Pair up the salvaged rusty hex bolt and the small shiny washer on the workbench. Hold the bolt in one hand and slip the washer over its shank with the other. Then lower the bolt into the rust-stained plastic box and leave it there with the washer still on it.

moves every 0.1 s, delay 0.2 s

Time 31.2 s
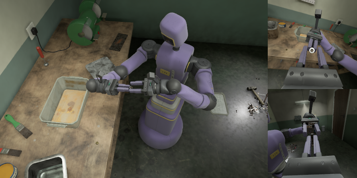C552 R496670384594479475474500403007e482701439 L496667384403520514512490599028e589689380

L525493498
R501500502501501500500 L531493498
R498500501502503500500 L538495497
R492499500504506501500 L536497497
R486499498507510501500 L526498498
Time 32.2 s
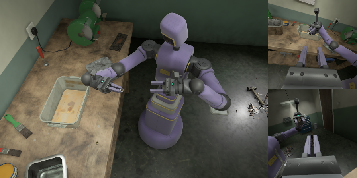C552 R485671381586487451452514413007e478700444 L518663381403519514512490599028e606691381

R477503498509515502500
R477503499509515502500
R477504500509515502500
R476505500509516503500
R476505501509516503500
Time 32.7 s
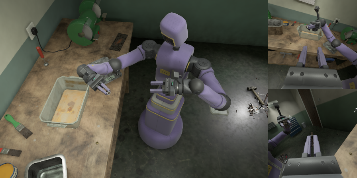C552 R470672379568500427430527434007e473698450 L518663381403519514512490599028e606691381

R476506502508515503500
R475507502508515503500
R475507503508516503500
R475507504508516504500
R474508505508515504500
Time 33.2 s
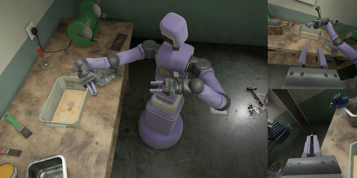C552 R455676380544517412413532463007e470696456 L518663381403520514512490599028e606691381

R474509505507515504500
R474510506507516505500e499499502
R474510507507516505500
R474510508507516505500
R474510509507516505500
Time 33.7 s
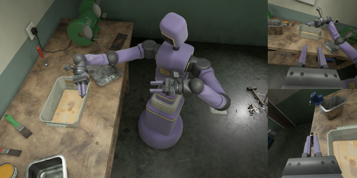C552 R439682382514533407404528495007e468694460 L518663381403520514512490599028e606691381

R474511510507516506500
R473512511507515506500
R473513511506515506500
R473513512506516507500
R474513512506515507500
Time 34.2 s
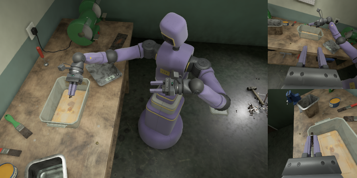C552 R423688387483545412405516527007e467694464 L518663381403520514512490599028e606691381

R475512513506515506500
R480510511505512505500
R487506508504508504500
R494503505502505503500
hold
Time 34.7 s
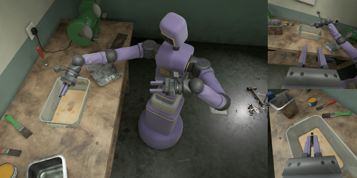C552 R409695393457550425414502551007e467694465 L518663381403520514512490599028e606691381

hold
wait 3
R503499500 L502499500
hold
R502499500
L501499501
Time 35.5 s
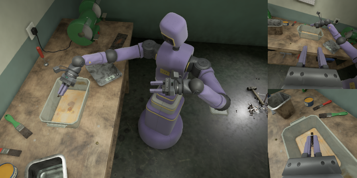C552 R408696394454550427416500554007e467694465 L518663381403520514512490599028e606691381

hold
hold
Re500495498
Re499491500
Re500491502
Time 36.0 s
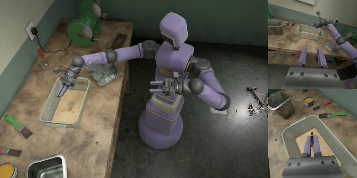C552 R407696393454550427416500554007e467694465 L518663381403520514512490599028e606691381

Re500490502
Re500490500
Re500489500
Re501489499 Le496501499
Re502489498 Le496501499
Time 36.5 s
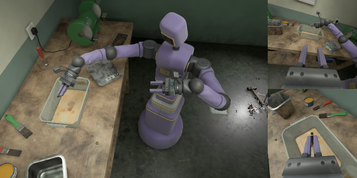C552 R407696393453550427416500554007e466689468 L518663381403520514512490599028e606691381

Re502491498
Re502489496
hold
hold
hold
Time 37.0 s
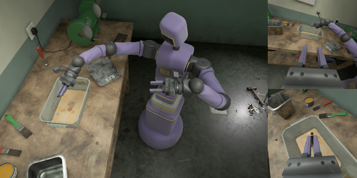C552 R407696393454550427416500554007e466683470 L518663381403520514512490599028e606691381

hold
R503508502502500499500
R503519502503500498500
R503530501505500497500
R503539501507500496500
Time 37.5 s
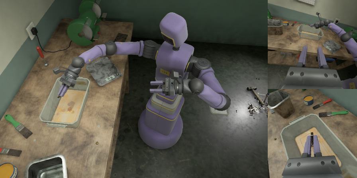C552 R407699393454552428416500554007e467683470 L518663381403520514512490599028e606691381

R503544502507501496500
R503542502507501496500
R504533502506500497500
R504524502504500498500
R503516502503500498500
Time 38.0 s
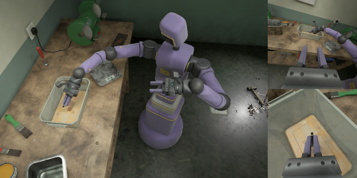C552 R407721393458564435416500554007e466690466 L518663381403520514512490599028e606691381

R503510502503500498500
R504508501503500498500
R504506501502500499500
R504503502
hold
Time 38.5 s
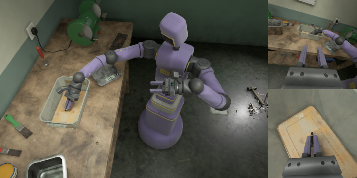C552 R407729393461569439416500554007e468693462 L518663381403520514512490599028e606691381

R503500502
hold
hold
R503501502500500501500
R503501502498500502500
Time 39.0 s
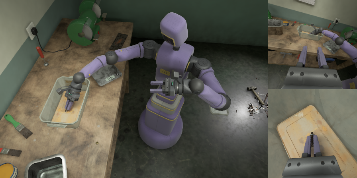C552 R408729393461569439416500554007e468694461 L518663381403520514512490599028e606691381

R503501502497500502500
R503501503498500501518
R503501503499500500500
R503501502
hold
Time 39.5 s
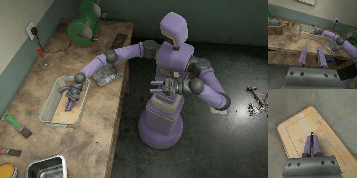C552 R408730393459565436416500554007e467694464 L518663381403519514512490599028e606691381

hold
hold
R502492502
R502484502
R504476502
R505470504501500500515
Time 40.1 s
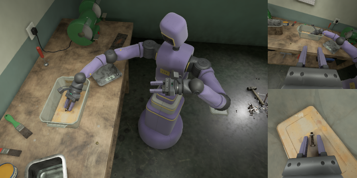C552 R407729394459565436416500554025e467694465 L518663381403520514512490599028e606691381

R507461506502500500500e501480499
R508455508502500499500e504476499
R508453510502500498500
R508456509502500499500
R507466506502500499500
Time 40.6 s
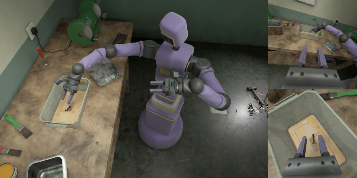C552 R409711396460567438416500554039e467684467 L518663381403519514512490599028e606691381

R505479505
R504490503
R503497502
hold
hold
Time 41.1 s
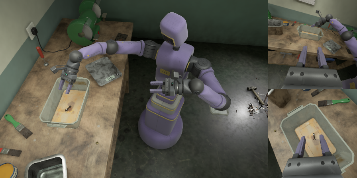C552 R411695398461570440416500554040e469677465 L518663381403520514512490599028e606691381

hold
hold
hold
hold
hold
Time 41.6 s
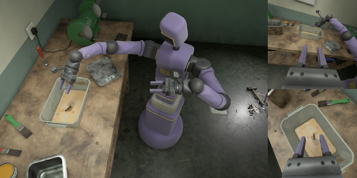C552 R411695398461570440416500554040e469677465 L518663381403520514512490599028e606691381

hold
hold
hold
hold
hold
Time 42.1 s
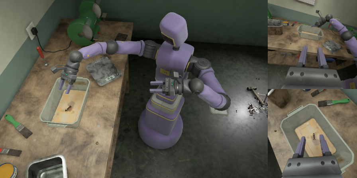C552 R411695398461570440416500554040e469677465 L518663381403520514512490599028e606691381

done
